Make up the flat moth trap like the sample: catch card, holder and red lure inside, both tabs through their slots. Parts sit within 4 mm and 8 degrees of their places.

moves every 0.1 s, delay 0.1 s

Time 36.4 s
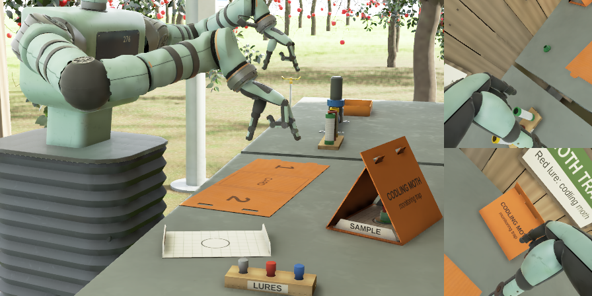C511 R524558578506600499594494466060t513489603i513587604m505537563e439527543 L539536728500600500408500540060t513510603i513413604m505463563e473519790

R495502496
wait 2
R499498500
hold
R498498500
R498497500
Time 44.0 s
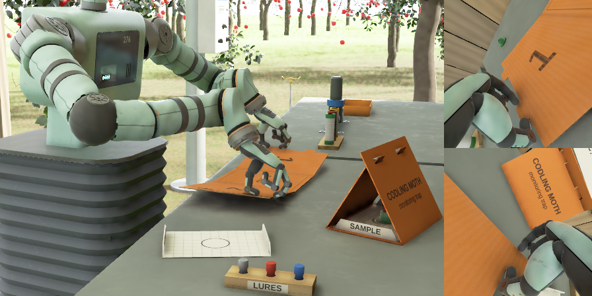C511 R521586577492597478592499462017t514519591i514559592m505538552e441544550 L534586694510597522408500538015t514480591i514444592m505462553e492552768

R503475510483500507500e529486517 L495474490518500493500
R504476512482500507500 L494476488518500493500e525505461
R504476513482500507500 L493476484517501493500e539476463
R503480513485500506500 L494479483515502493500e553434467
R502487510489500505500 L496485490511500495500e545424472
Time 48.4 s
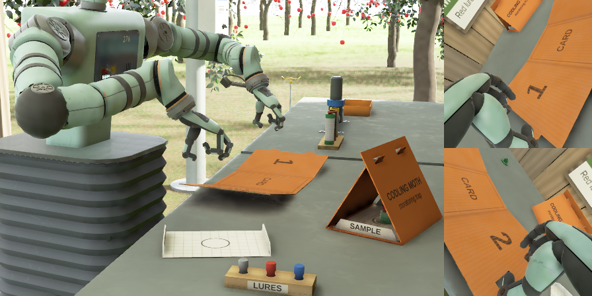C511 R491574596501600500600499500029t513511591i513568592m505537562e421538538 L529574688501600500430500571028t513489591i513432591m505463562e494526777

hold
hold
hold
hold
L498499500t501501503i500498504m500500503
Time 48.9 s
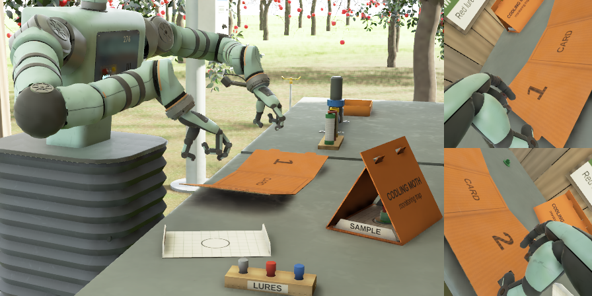C511 R491574597500600500600500501029t513511591i513568592m505537562e420538538 L529574688500600500430500571028t513489591i513432591m505463562e494526777

Lt501507509i501491511m499499517
Lt500514513i502484513m499482536
Lt498519509i503485508m499454538
Lt500514504i504489502m499454525
Lt500508500i502495500m499467508
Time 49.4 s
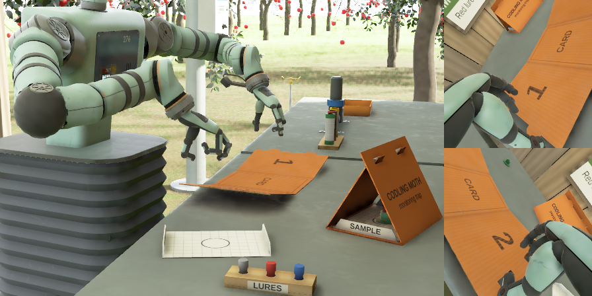C511 R491574596500600500600500501029t513511591i513568592m505537562e420538538 L529574688500600500430500571066t513505603i515415604m504437603e494526777

Li502497500m500482500
Lt499502500
Lm500495500
Ri500501501 Lt500501500
Rt501497505i500505507m500501507
Rt502490511i501513512m499510527
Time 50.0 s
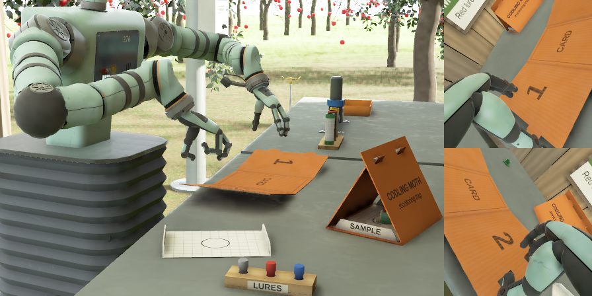C511 R491574597500600500600500501029t513511591i513568592m505537562e420538538 L529574688500600500430500571080t512511603i518410604m503410605e494526777

Rt500483512i503515511m498534540
Rt498483507i504515505m499546533
Rt499489502i504509501m500542517
Rt500495500m500526503
Rt500498500m500512500
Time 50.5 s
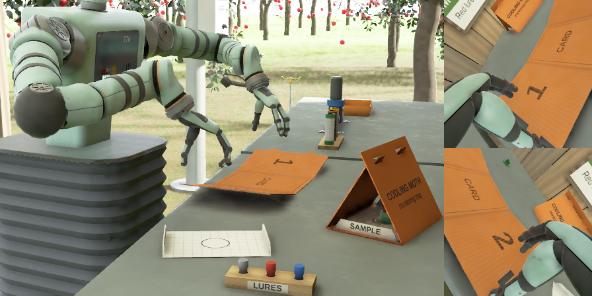C511 R491574597500600500600500501078t513492603i517589604m503578605e420538538 L529574688500600500430500571080t513511603i518410604m503410605e494526777

Rt500498500
hold
hold
R495499483500500498500t500510501i500495501m500495500 L517499492500498499500t500495501i500505501m500505500
R491499466500499497500t500512501i500489501m500489500 L535499484499495499500t500490501i500511501m500511500
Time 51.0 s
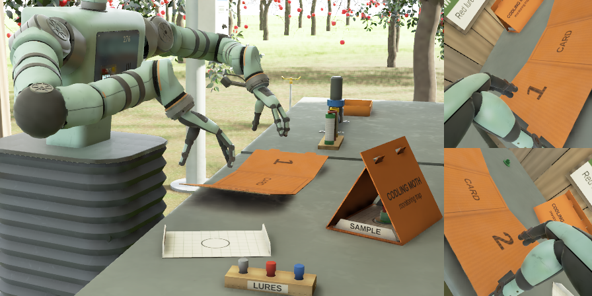C511 R490574596501600500600499501081t513489603i518590604m503589605e420538538 L530574688500600500429500571080t513511603i518411604m503411605e494526777

R489499459501499497500t500512501i500487501m500488500 L540498480499494499500t500489501i500512501m500512500
R489499459501499496500t500511500i500488500m500488500 L540498480499493498500t500487500i500512500m500512500
R489500460500499496500t500512500i500488500m500488500 L541499481499493497500t499488500i500512500m500512500
R489500461500499496500t500512500i500488500m500488500 L541499481499494498500t500498500i500501500m500501500
R489499461500500496500t500513500i500488500m500488500 L542499481499494498500t500493500i500505500m500503500
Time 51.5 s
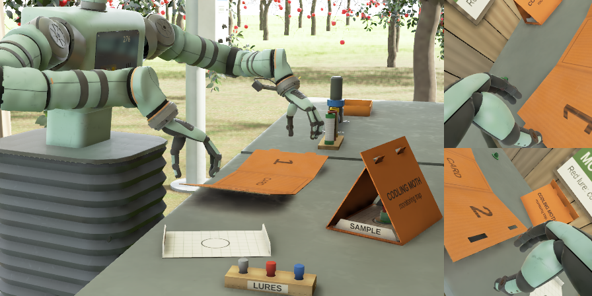C511 R485574574507600501600493503050t513508605i518570605m504571605e398527533 L552574677502600499422503562052t513494604i518429605m503428605e505536763

R489499461500500497500t500501500i500498500m500497500 L541499481499493497500t500496500m500504500
R489500462500499497500t500505500i500497500m500499500 L541499481499493497500i500503500m500503500
R489500462500499497500t499500500i500497500m500498500 L541499481499493498500t500499500i500501500
R490499461500499496500t500504500i500495500m500495500 L541499482499493498500t500499500i500501500m500501500
R490499461500499496500t500504500i500496500m500495500 L542499482499494497500t500494500i500504500m500502500
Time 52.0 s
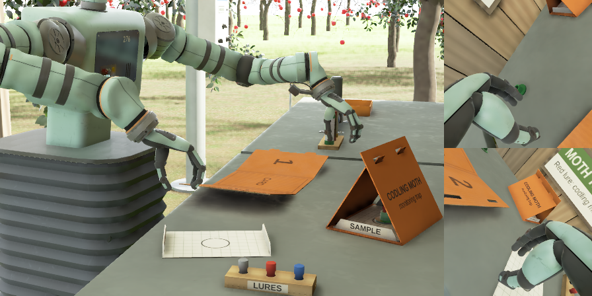C511 R480575552513599501599487504034t513516605i518562605m504564605e384511534 L576575667505600497415505552046t513490605i518431605m504430605e515540745

R489500462500499496500t500502500i500498500m500499500 L541499481499494497500t500498500i500501500m500501500
R489501463500499496500t500507499i500495499m500499500 L541499481499493497500t500501500m500501500
R491505466500500497500t500502500i500499500 L539502483499493497500t500502500
R493511473500500498500m500498500 L533508485499494498500
R495518485t500498500i500502500 L521517491
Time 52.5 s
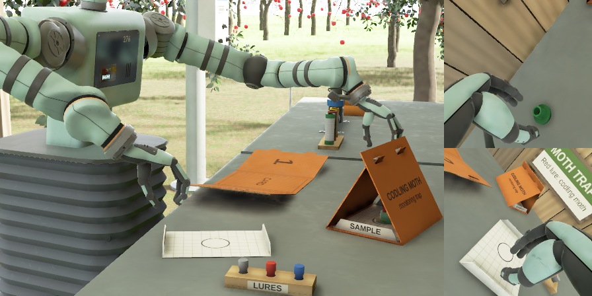C511 R475577532520598502598480505025t513521604i518557605m504560605e380503536 L598576657508600497409508541043t513488605i518433605m504432606e521539723

R497521495 L509522497500499498500
R498513501t500499500i500501500 L502515500
hold
R499498502499500499500
hold
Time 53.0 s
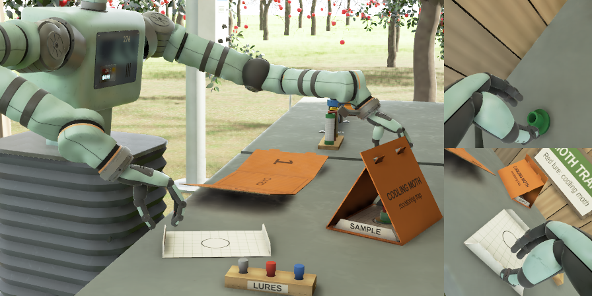C511 R474585529520598502598479506027t513520605i518559605m504559605e380510535 L602584655509600497409510539043t513489605i518433605m504432606e521540714

hold
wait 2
L500498502
L500498503
hold
hold
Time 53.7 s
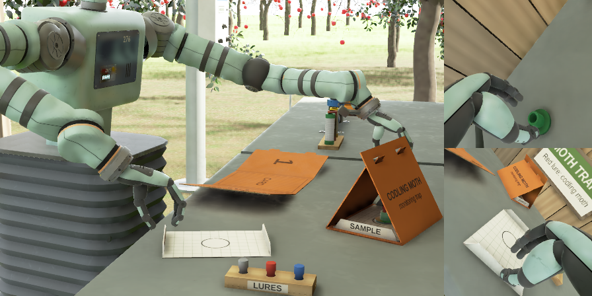C511 R474585529521598501598479506027t513520605i518559605m504559605e380510535 L602584655509599497409510539043t513489605i518433605m504432606e521540714

hold
R499508502t500505500i500495500m500495500 L499508501499500500500t500494500i500506500m500506500
R500517502 L499518501t500489500i500511500m500512500
R500516501t500505500i500495500m500495500 L500518501t500488500i500512500m500512500
R499509501t500505500i500495500m500495500 L499512501t500499500i500502500m500501500
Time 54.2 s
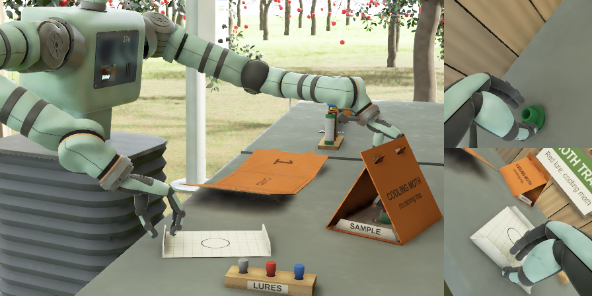C511 R474590529521598501598479506019t513523605i518555605m504555605e380514535 L602589655509599496409510539030t513482605i518440606m504439606e520541713

R499504501t500504500i500495500m500495500 L499506502t500495499i500504499m500502499
Rt500504500i500495500m500495500 Lt500497500i500504500m500504500
R499498501t500505500i500495500m500495500
Rt500505500i500495500m500495500 Lt500501500i500499500m500499500
Rt500505500i500494500m500495500 Lt500496499i500502499m500499499
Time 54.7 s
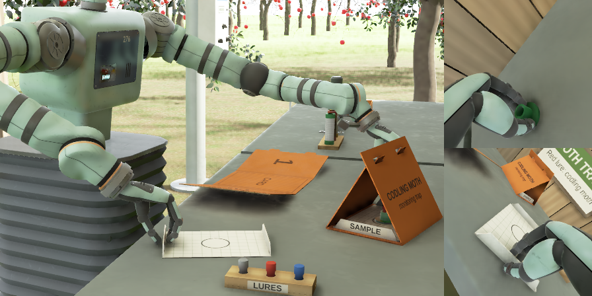C511 R474592529521598501598479506006t513530605i518548606m504548605e380516535 L603592655509599496409510539020t513478605i518445606m504445606e520543712

Rt500505500i500494500m500495500 Lt501491497i500504498m500500498
Rt500505500 Lt501488497i500508498m500504499
Rt500504499i500497499m500499499 L498498501
Rt501508497i499495498m500498498 Lt500494499i500505499
Rt501511495i499493496m500497497 Lt500496499i499504499
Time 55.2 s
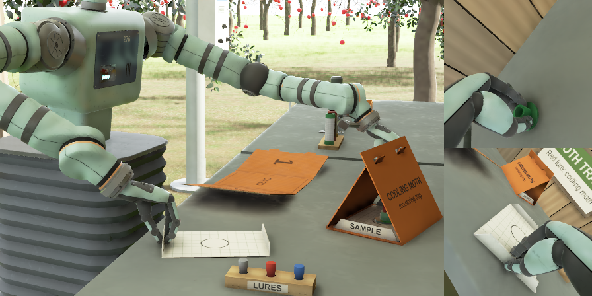C511 R474592529521598501598479506000t513533605i518544606m504545606e380516535 L602592655509599496409510539014t513473603i518447605m503445605e520543712

R499496501 L499496501
R499487501t501512496i499492497m500495498 L499487501
R499475501 L499476502t501495499i500504499
R500464503t501511496 L498465502
R501460506 L495460503
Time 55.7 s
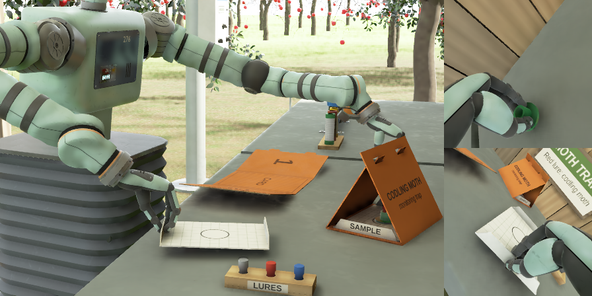C511 R474585529521598501598479506000t513534605i517544606m503544605e380512535 L602585655509599496409510539015t513474604i517447605m503446605e520541714

R505471517500501501500 L484471508500502501500
R509485529500503501500 L473485514501504501500t500494498i500504499
R513491536500504500500 L467493517501505501500t500492498i500505499m500502499
R516494543501504500500 L460496519500506502500i500506499m500503499e491504541
R517496548501506499500 L453498522501507502500t501491498
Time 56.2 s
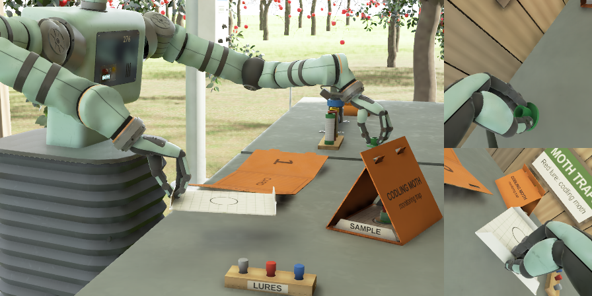C511 R479574542520598500598480502000t513534604i517544606m503544605e381503536 L590574661509600497411509545014t512474604i518447605m503446605e520541728

R518497550500507499500 L450499523501508503500i499506498m500504499
R518496550500506499500 L450500523501508503500t501492498
R519496550500506499500 L450500523501508503500t501493498i499505498m500503499
R518498550500506500500 L450500523501507503500t501495498i500503499
R518498551500506500500 L451500523501507503500t501495499m500502499
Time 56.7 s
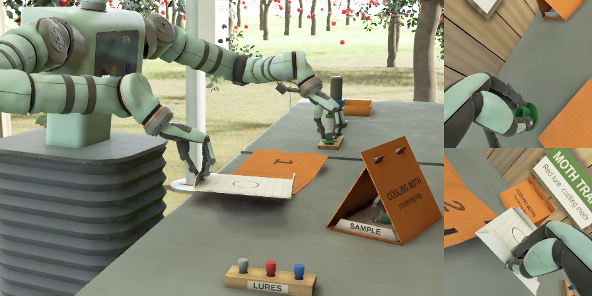C511 R490573569521598498597479490000t513534604i517544606m503544605e392527534 L563574673505600498418506557014t512474604i517448605m503446605e511540752

R517497551500506500500 L451500523501508503500t501496499
R514497552500505500500 L450499523501508503500t500493498i500504499
R511498552499505500500 L450499523501507503500
R508499552499506500500 L452499521501507503500
R505500553500506500500 L459499518501507502500
